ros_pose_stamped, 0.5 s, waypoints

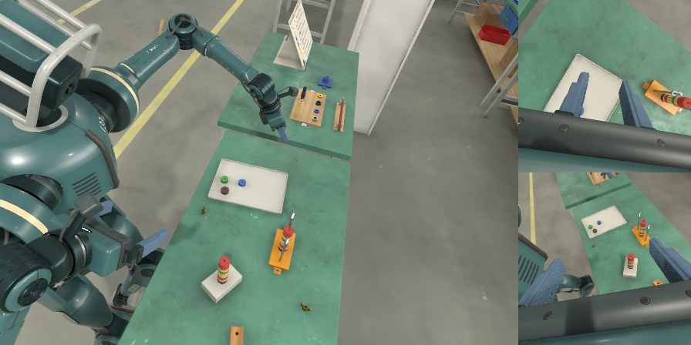R 303 -199 530, 29 81 -50, 95 -31 4, 110. L 557 397 308, 47 14 -87, 29 -96 0, 41. Base. Camera 501 -521 1045, 0 70 -72, 98 14 14
right_pose: {position: {x: 0.3032, y: -0.1986, z: 0.5302}, orientation: {x: -0.697, y: -0.515, z: -0.413, w: 0.279}}
right_gripper: {position: 0.1100}
left_pose: {position: {x: 0.5574, y: 0.3967, z: 0.3077}, orientation: {x: -0.958, y: -0.139, z: -0.250, w: 0.038}}
left_gripper: {position: 0.0407}
base: {forward: 0.0000, left: 0.0000, turn_left: 0.000}

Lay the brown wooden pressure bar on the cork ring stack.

right_pose: {position: {x: 0.3034, y: -0.1989, z: 0.5302}, orientation: {x: -0.697, y: -0.515, z: -0.413, w: 0.279}}
left_pose: {position: {x: 0.5576, y: 0.3965, z: 0.3078}, orientation: {x: -0.958, y: -0.139, z: -0.250, w: 0.037}}
base: {forward: 0.0040, left: 0.0037, turn_left: 0.051}
